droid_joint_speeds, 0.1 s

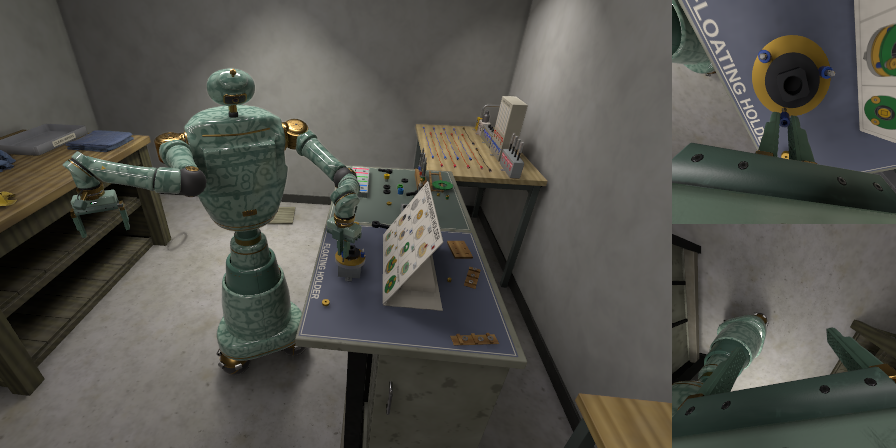R joints 92 -13 75 117 38 132 28, 320 -477 224, 0 0 -100, 0 -100 0, 110. L joints 69 25 -49 69 107 -135 20, 576 234 110, -1 0 -100, 87 50 -1, 13. Torso joints 383. Base. Camera 1501 -203 849, -78 34 -52, 40 92 1

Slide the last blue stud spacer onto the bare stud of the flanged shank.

[0.00, 0.01, 0.00, 0.01, 0.00, 0.00, -0.01, 0.00, -0.11, -0.03, 0.02, -0.03, -0.20, 0.16, -0.14, 1.00, 0.000, 0.000, 0.000, 0.00]
